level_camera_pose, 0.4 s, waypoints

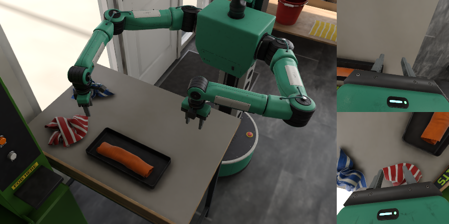R -369 1024 931, 0 100 1, 4 1 -100, 56. L 111 981 808, 0 100 0, 86 0 -50, 50. Base. Camera 1941, 0 75 66, 100 0 0
R408756483500600501504501400056 L528745452500600500586500450050 B500500500

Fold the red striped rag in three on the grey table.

R397774489500600501515501401053
